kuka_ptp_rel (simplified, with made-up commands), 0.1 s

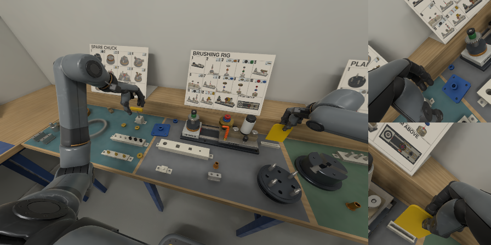R joints 91 86 -101 108 71 -43 52, 646 -322 1004, 0 -1 -100, 100 1 0, 0, tips 17 39 123, 24 54 125, 6 54 124, -13 42 57. L joints 24 39 30 113 -132 112 172, 501 341 1091, 1 0 -100, -98 17 -1, 50, tips 17 -14 124, 27 -80 124, 6 -80 124, -13 -40 67. Torso joints 638. Base. Head 15 42. Camera 131 22 1400, 72 19 -67, 26 -97 0

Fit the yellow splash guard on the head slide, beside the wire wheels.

R: PTP_REL {A1 0.05, A2 0.13, A3 0.04, A4 0.18, A5 -0.04, A6 -0.09, A7 0.04}
L: PTP_REL {A1 -0.05, A2 0.00, A3 0.08, A4 0.04, A5 0.05, A6 0.01, A7 -0.03}
